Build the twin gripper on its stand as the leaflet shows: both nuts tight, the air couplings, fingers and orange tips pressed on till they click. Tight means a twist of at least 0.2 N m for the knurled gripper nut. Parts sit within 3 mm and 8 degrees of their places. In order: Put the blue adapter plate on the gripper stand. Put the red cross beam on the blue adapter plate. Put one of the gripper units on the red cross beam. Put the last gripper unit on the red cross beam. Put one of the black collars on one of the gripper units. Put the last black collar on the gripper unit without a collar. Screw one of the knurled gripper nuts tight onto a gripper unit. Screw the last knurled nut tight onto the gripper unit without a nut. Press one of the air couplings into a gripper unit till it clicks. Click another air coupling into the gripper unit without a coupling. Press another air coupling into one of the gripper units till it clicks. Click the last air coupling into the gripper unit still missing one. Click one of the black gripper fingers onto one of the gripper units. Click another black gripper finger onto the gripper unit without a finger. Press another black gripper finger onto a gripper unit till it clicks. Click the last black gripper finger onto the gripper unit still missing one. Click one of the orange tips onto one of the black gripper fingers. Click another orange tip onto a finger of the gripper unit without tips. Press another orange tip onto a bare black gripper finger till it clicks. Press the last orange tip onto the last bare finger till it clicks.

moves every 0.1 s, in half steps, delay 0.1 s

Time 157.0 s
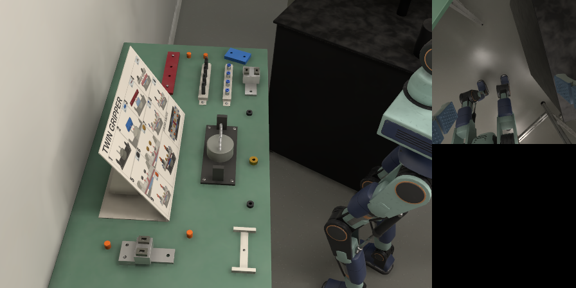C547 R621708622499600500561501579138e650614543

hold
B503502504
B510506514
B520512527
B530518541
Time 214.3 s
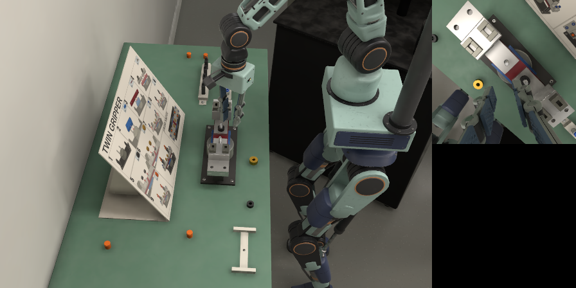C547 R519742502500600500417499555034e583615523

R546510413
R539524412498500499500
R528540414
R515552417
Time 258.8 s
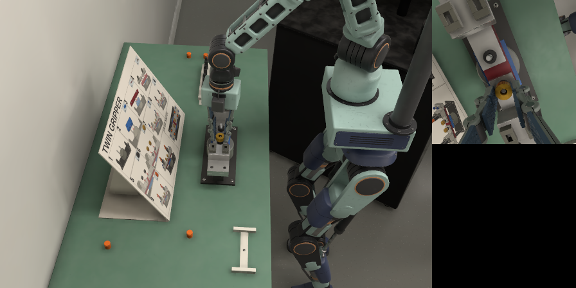C547 R509756502500600499597500477024e571624502

hold
hold
hold
R500500500500504500500
R500500500500512500500
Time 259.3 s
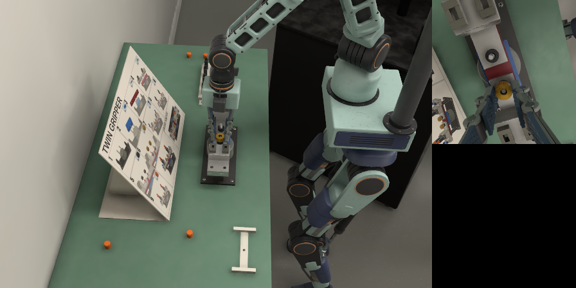C547 R509756502500600499599500485024e571624502

R500500500500520500500
R500500500500520500500
R502500501500514500500
hold
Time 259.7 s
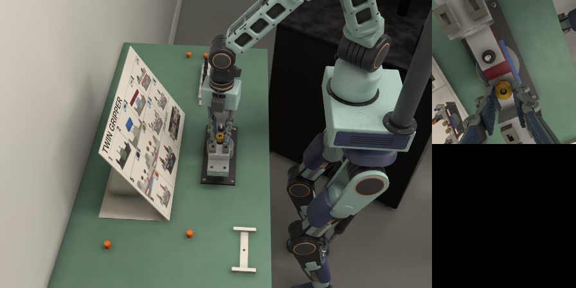C547 R509756502500600499597500475024e571624502

hold
R502500501500502500510
hold
hold
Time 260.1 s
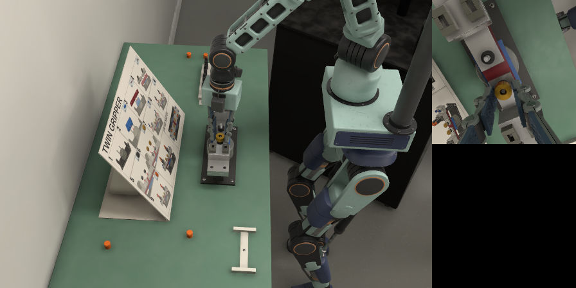C547 R509756502500600499597500474034e571624502

hold
R498496499
R499478502500498500500
R498458504500494500500
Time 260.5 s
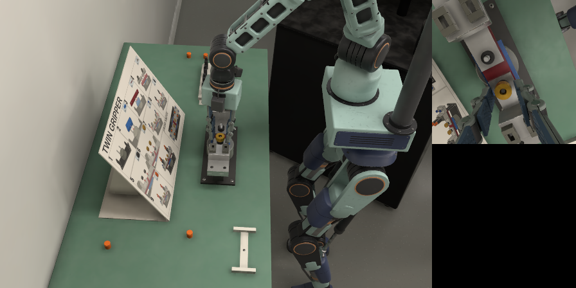C547 R509754502500600499597500474034e572623503

R493444516500482500500
R485440533500470500500
R476454553501466498500
R467470569501464498500
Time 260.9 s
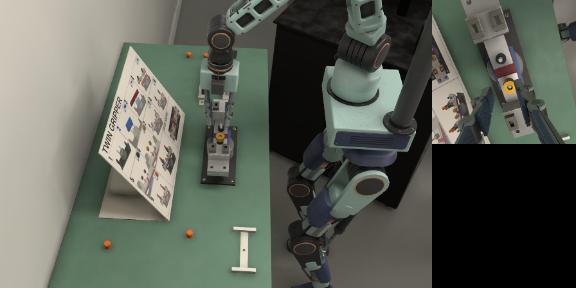C547 R506742509500600499600500494034e576619510

R461486581501464498500
R459492587500464500500
R458498589500462500500
R455502590500462500508
